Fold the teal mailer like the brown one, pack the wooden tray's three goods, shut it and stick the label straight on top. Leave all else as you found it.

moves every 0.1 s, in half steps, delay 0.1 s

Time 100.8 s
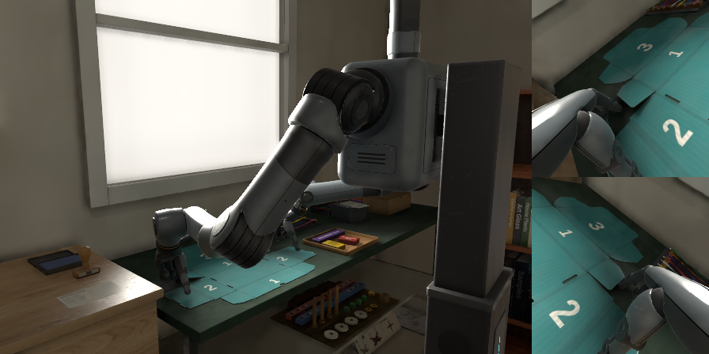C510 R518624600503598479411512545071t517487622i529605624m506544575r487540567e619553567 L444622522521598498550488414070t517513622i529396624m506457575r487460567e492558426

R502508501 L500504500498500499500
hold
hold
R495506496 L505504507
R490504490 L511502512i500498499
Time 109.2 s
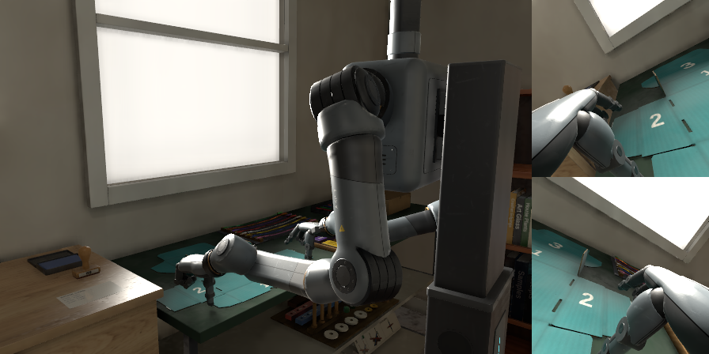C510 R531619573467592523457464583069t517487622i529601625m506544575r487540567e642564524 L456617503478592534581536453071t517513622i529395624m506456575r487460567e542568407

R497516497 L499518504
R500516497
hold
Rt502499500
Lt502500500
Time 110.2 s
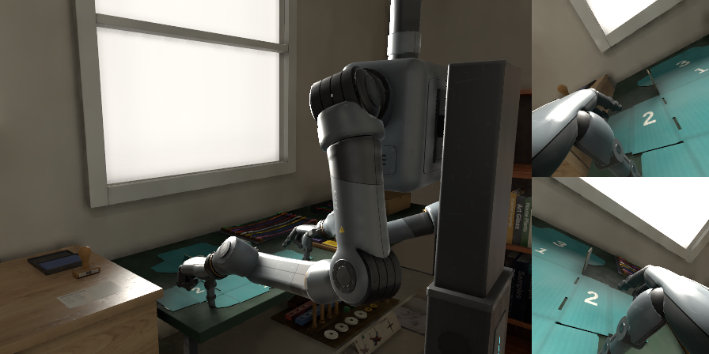C510 R529619572468592522456465583069t514487621i529601625m506544575r487540567e640565523 L458618505479592533580535452070t513512621i529395624m506456575r487460567e543569409

R498486499493502512500t505499500 L500490503512500492500t507501500
R500480500486502517500t507499500 L499482502517498485500t508502500
R500478500481502520500t508498500 L502476501521498481500t508502500
R498476496477500525500t509498500e519488502 L503474505525498476500t509502500
R493474492473500530500t509498500e517488498 L508474509528498471500t510502499
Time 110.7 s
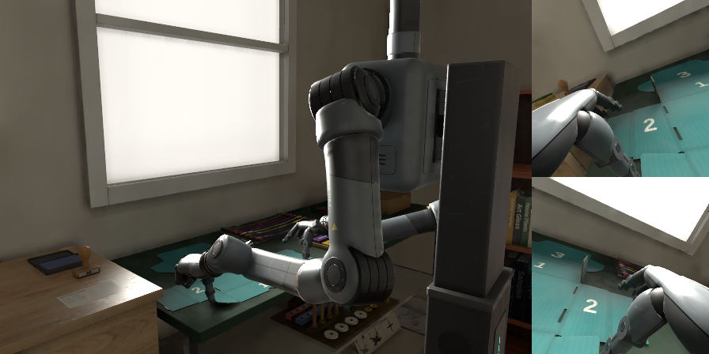C510 R529615572457589513460469586068t513488622i529601625m506544575r487540567e643563523 L458614504489589544584532456069t513511622i529395624m506456575r487460567e539567404

R480474481478494531500t510498500e510494490 L519474521530506476500t511503499
R464476468486484530500t511498500 L532476536530516486500t511503499
R445480450502478517500t512498500 L552482553519522502500t511506498
R428490434520476501500 L568494565502524520500t508507498
R421510429536478488500t503496499 L571512571488524534500
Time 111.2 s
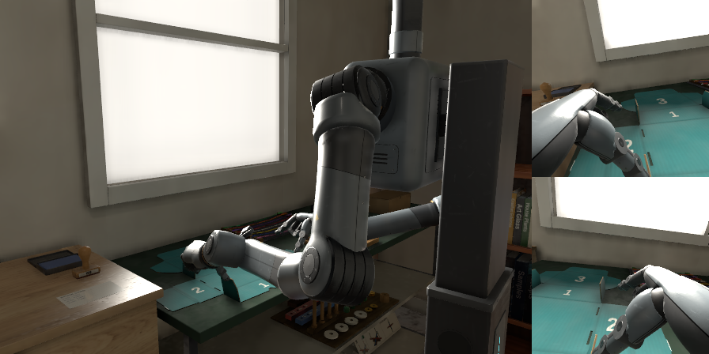C510 R521606564440580495453470583067t526489623i529601625m506544575r487540567e646560527 L467606513506580559580531449073t525514620i529395624m506456575r487460567e528562396

R425514434541478482500e439530505 L567514570481522539500t501503499
R441530442536480478500t499499500e442522517 L561534555479520535500t498500500
R458548456529484480500t498500500e447518511 L548548542482518529500t497500500
R475540474519490487500t496500500 L531540525486512520500t495499500
R490518490508494493500t495500500 L511520509
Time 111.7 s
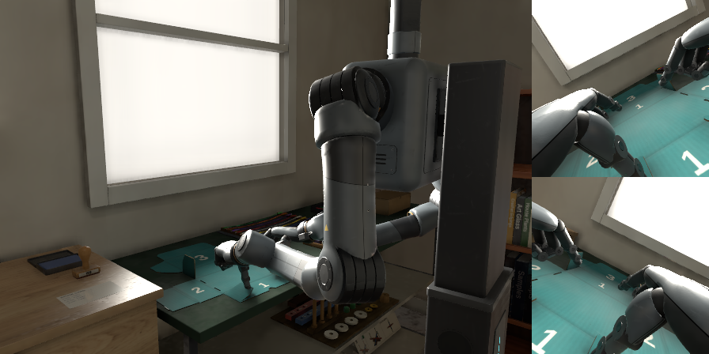C510 R505615549455588512433458561070t523485622i529601625m506544575r487540567e631568529 L481615527490588546557543430077t522518619i529395624m506456575r487460567e537568408

Rt494502501 Lt496499500
L498508499t496499500
Rt494501500 Lt497496502
Rt494501500 Lm500500502
Rt494501500 Lm500498516
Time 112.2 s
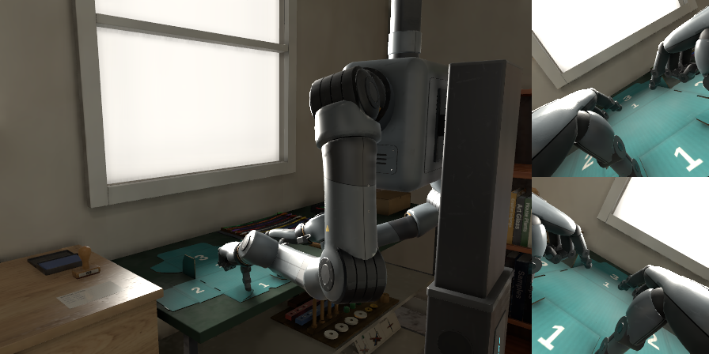C510 R504616548456589512431458559069t519486622i529601625m506544575r487540567e629568529 L482615528489589544556542429076t518518619i529395624m506456575r487460567e537569410

Lt499496503m500483537
Rt495501500 Li500499500m500452546
Lm500442532
Lt499495502m500460512
Lt499494502m500478500
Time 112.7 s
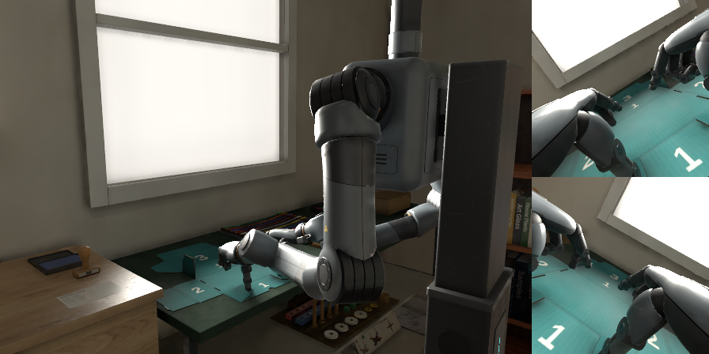C510 R505616548456589512431458559069t516487622i529601625m506544575r487540567e629568529 L482615528490589544556542428096t518518620i529395624m506407625r487460567e537569410

Rt498500500 Lt498493503
Rt501500500 Lt498492503m500494500
Rm500500502 Lt498491503
Rm500503516 Lt498490503
Ri500505499m500515536 Lt498490503
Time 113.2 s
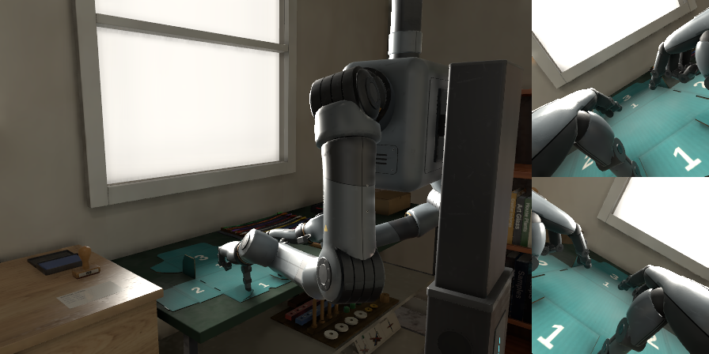C510 R505616548457589512431458559069t517487622i529601625m506543579r487540567e629568529 L483615528490589544556541428096t517516620i529395624m506393625r487460567e536569410

Rm500546545 Lt498490503
Rm500559532
Rm500543513 Lt498492503
Rm500524501 Lt498495502
Lt498498501
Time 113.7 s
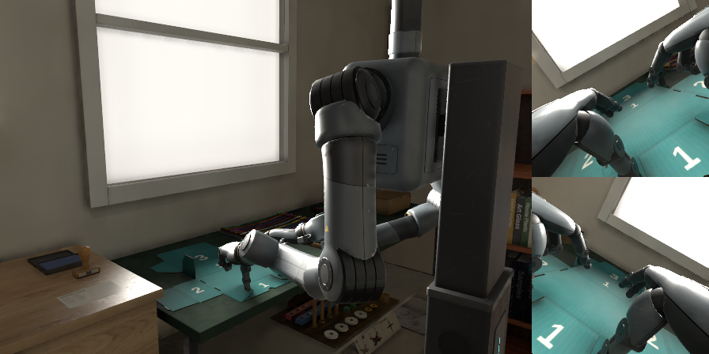C510 R505616548457589512431458559096t517487622i529606623m506600625r487540567e629568529 L483615528490589544556542428096t517514620i529395624m506393625r487460567e537569410

Lt498500500
R496490502500502497500t500512502i499490502m500492500 L494490501497500500500t500490503i499506501m500506500
R490458500499500492500t500518502i498484502m500489500 L498458506490500500500t500483503i499511501m500511500e454494486
R491440495499492486500t500516501i499485501m500489500 L500446516484500497500i499510500m500512500e438494496
R500450490499480479500t500511500i499490500m500489500 L502468523477498494500i499507499m500512500
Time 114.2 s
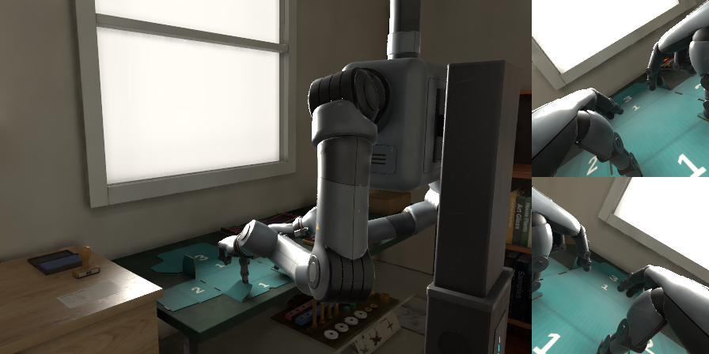C510 R503610548461591511429462559079t517500624i528594625m506597625r487540567e628568531 L482610529490592539556538426085t516504623i528405626m506401625r487460567e533569408

R510464490499464476500t500511500i499490500m500488500 L502492530471496494500t500495501i499507499m500512500
R516472490500446477500t500514500i499489500m500488500 L497504539467496494500t500499499i499511500m500512500
R519480492502436478500t500514500i499490500m500488500 L496508540468496492500t500498498i499511500m500511500
R521488494504434480500t500510500i499489500m500488500 L495508537471496492500t500492499i500504500m500505500
R525492495510436482500t500508500i499494500m500488500 L503510531476498491500t500490500i500504500m500504500
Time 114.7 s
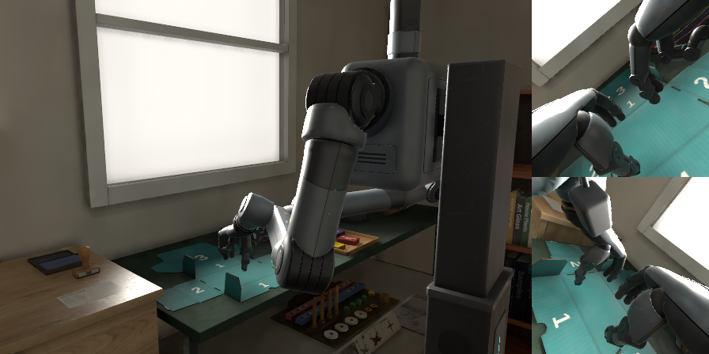C510 R507602545478598500405479521043t517519624i526578625m506580625r487540567e628559555 L482609537495599512560512421060t517495624i527419625m506419625r487460567e519570422

R531496497517436485500t500502500i499493500m500494500 L510512526482500490500t500497500m500503499
R537502502523438490500t500502500m500495500 L515514523485500490500t501487499i499510499m500509498r500500498
R545504505531436497500t500502499i500496499m500498499 L515516523486500489500t500497500i500501500m500501500r500500501
R548506508534436499500t500509498i500494498m500494498r500500498 L518518522488500490500t500491499i500503499m500503500r500500499e484494536
R548506508534442502500t499501500i500499500m500499500r500499500 L518516519489500491500t500503500i500496500m500496501r500500501e472490529
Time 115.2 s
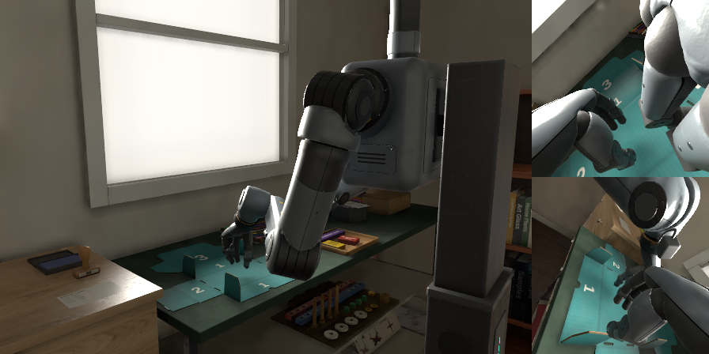C510 R519602545484598514411492454026t517526623i525568624m506569624r487540566e626532581 L486614544505600494561492421042t517483623i526424625m506424624r487460567e514569438

R539506506529452503500r500500501 L513514516493500492500e475490521
R527504504520468501500r500500501 L510510510497500495500e489494514
R516502503512480502500t500498500i500501500 L508504506498500496500
hold
hold
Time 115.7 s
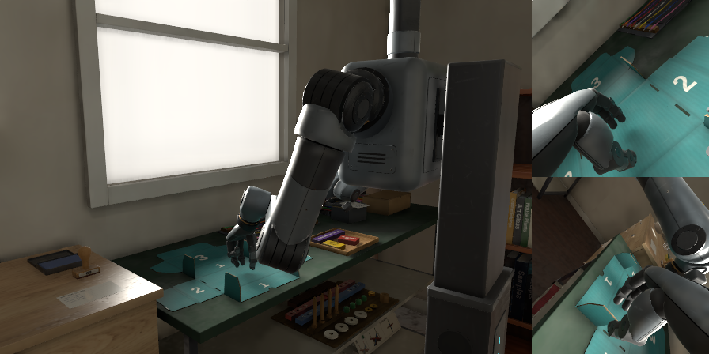C510 R525603546477594525428500431027t517525623i525568625m506569625r487540567e627523585 L489616546510599490560486421047t517485623i526421624m506422624r487460567e511568442

hold
R498512499t500503500i500497500m500497500
R498526496t500505500i500495500m500495500
R498538496i500495500m500495500
R498544496500502500500t500504500
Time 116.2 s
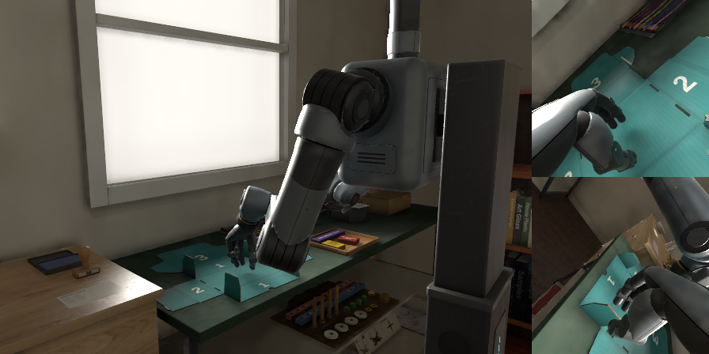C510 R524607546477594524428500431021t517528623i525565625m506565625r487540567e627525584 L489616546510599490560486421047t517485623i526421624m506422624r487460567e511568442

R498542496t501506499i500497499m500497499r500500499
R498530496t500501500i500499500m500499500r500500499
R500516497t500503499i500498499m500498499
Rt501508498i500495499m500495498r500500498
Rt500499500i500501500m500501500r500500501
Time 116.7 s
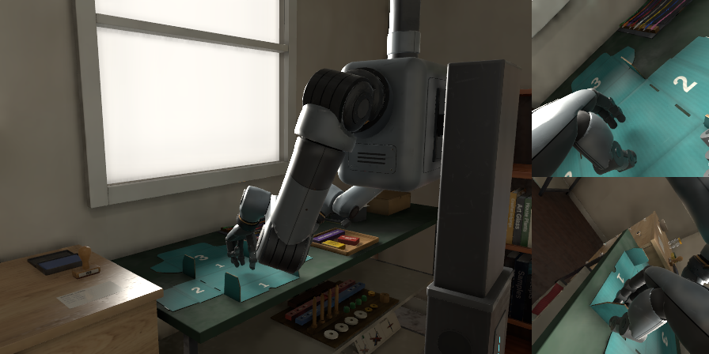C510 R524615545477594525427500432010t517534622i525561624m506561624r487540566e626532581 L489616546510599490560486421047t517485623i526421624m506422624r487460567e511568442

Rt500497501i500502501m500502501
Rt499496502i500502501m500501502
Rt500502501i500497501m500496501
Rt500504500i500495500m500495500
Rt500505500i499494500m500494500
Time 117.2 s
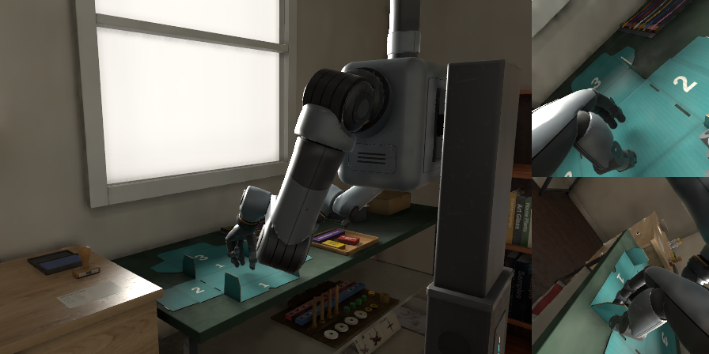C510 R524615545477594525427500432010t517533624i525561625m506560625r487540567e626532581 L489616546510599490560486421047t517485623i526421624m506422624r487460567e511568442

Rt500505500i499494500m500494500
Ri499494500m500494500
Rt500505500
Rt500506498i500497498m500497498r500500499
Rt502515494i500494497m500494496r500500497
